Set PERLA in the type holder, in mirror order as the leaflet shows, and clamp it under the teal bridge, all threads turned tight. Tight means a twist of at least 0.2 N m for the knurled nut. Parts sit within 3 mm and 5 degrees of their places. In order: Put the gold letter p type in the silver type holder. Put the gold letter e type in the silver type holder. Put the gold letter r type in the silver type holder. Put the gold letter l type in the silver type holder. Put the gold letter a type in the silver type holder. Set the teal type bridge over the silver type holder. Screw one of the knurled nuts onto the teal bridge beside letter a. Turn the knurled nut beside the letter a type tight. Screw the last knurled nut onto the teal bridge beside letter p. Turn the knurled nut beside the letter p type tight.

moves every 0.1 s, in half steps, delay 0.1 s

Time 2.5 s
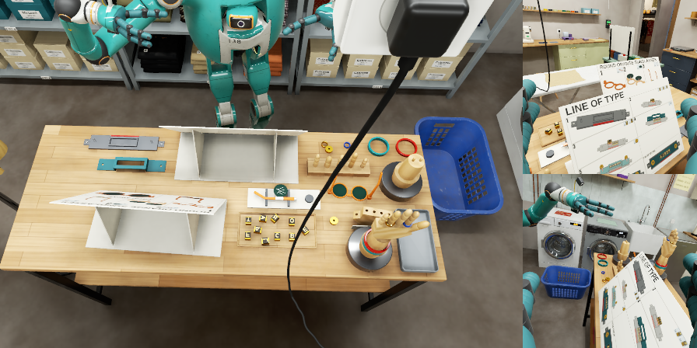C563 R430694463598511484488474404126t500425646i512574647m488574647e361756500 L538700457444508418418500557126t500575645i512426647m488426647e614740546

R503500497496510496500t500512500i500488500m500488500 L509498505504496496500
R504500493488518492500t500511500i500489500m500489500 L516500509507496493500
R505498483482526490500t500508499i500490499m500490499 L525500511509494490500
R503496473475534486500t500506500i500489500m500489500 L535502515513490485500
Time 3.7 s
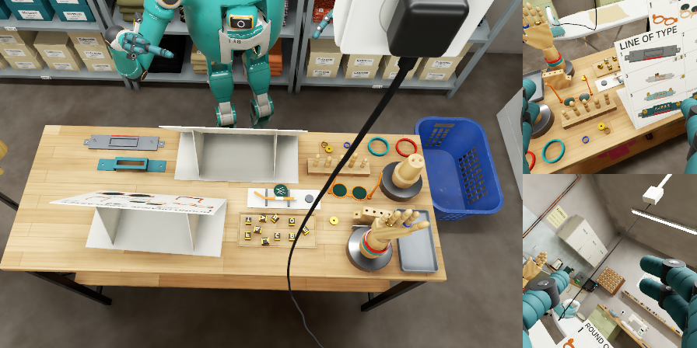C563 R433695441562453438428435477062t500455646i512534647m488534647e384787508 L563706467476550417408517537126t500575645i512426647m488426647e620718562

R527514500453522501500t500511500i500488500m500488500e536530532 L539518516513486485500
R524514506458520502500t500512500i500494500m500494500e526522528 L533518514512488487500
R522510509461518505500t500512500i500495500m500495500e534520517 L532516515512488487500
R520508510462516506500t500513500e565522505 L532516512512488487500
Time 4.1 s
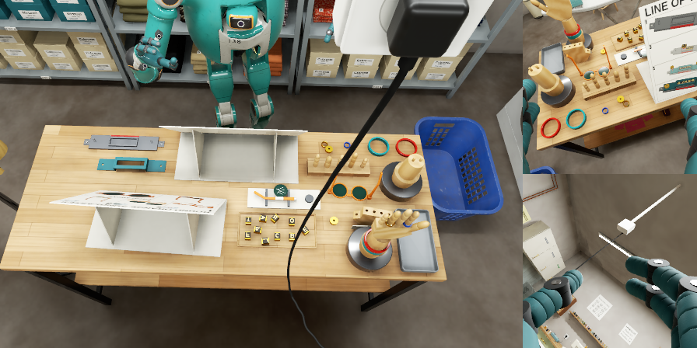C563 R438697441553433448428432514037t500468646i512522647m488522647e396796514 L572711471491561421407524529126t500575645i512426647m488426647e620712567

R522506514461514508500t500506498i500493498m500493498e598524496 L532516512511488488500
R524506516455516508500t500503500i500499500m500499500e614518487 L536520514512486487500
R526506516444518512500t500503500e615504474 L545526516515482484500
R526504513434518516500 L549526520517480481500
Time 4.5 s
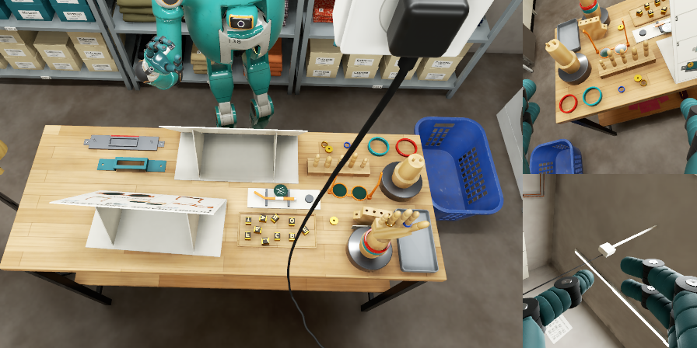C563 R443699445552422465435438543025t500476645i512518646m488518646e415801514 L580715475505568427408531522126t500575645i512426647m488426647e619709569

R524504506432518519500i500501500m500501500 L549526520519480482500
R520506496432516522500 L546528517517480483500
R516506488433514524500 L539526513515482486500
R516508482433514526500 L528522511511484488500
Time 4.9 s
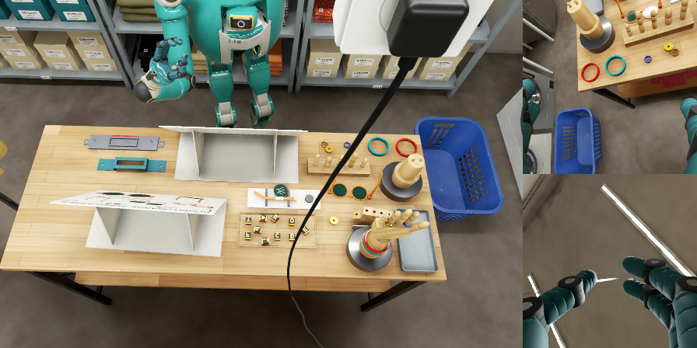C563 R449700446561421500449461577023t500479646i512519647m488519647e430796503 L592721479524575439410540513126t500575645i512426647m488426647e619707570

R517510481434512529500 L520518507508488491500
R516508479437510532500 L512514505505492494500
R516508479437510535500 L506510503504496496500
R517508481437510538500
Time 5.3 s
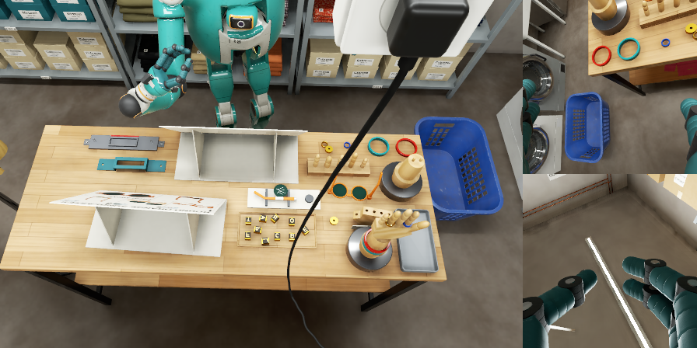C563 R453702443577444529462494592023t500479646i512519647m488519647e425783485 L596725481533577445411545509126t500575645i512426647m488426647e619707568

R517506481441510539500e450420442
R519506482443510540500e437420454
R517506483443510543500e429418463
R517508483444510544500e432416471
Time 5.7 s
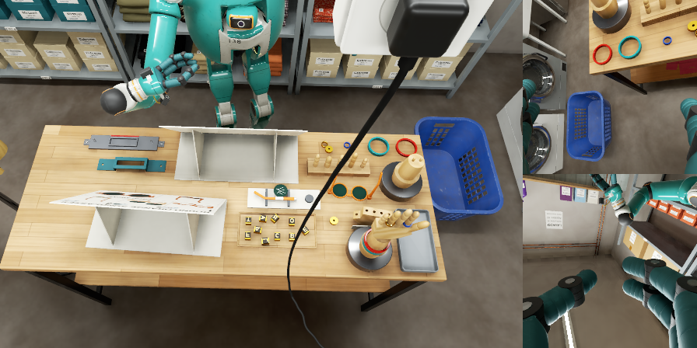C563 R457705439590485540464527590023t500479646i512519647m488519647e413766471 L596725481534577446412546509126t500575645i512426647m488426647e619708567

R519508485446510546500e435414480 L500500500
R519506485449512548500e443414486
R519506485450514550500e453418490
R520506486449514551500e460418494
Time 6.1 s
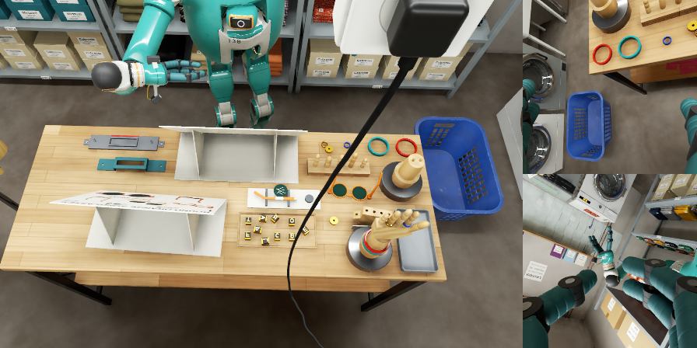C563 R461708435590533530457548577023t500479646i512519647m488519647e400747466 L596726481534577446412546509126t500575645i512426647m488426647e619708567

R522506487452516551500e466420499
R521506489453518552500e473420500
R521506489456520552500e479418503
R522508490459522552500e486414504
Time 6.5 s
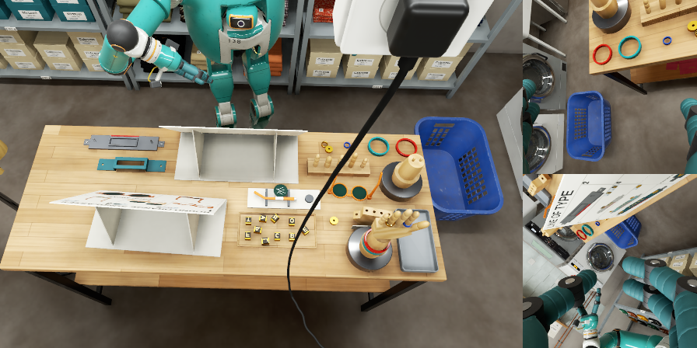C563 R465710432570571500445554563023t500479646i512519647m488519647e392729465 L596726481534577446412546509126t500575645i512426647m488426647e619708567

R521504492460524550500e497412503
R518508492464524549500e507418504
R517506493470522540500e514424505
R512504495478518531500e516438506
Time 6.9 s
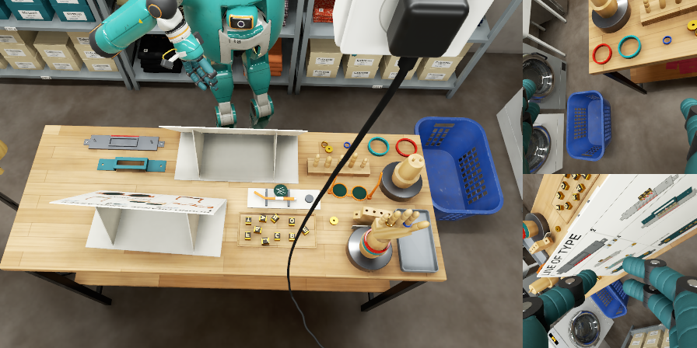C563 R469712429537587467436550558023t500479646i512519647m488519647e392711466 L596726481534577446412546509126t500575645i512426647m488426647e619708567

R508508494484514524500e516454503
R507504495488510516500e511466502
R505504497493506507500e506480503
R504500498
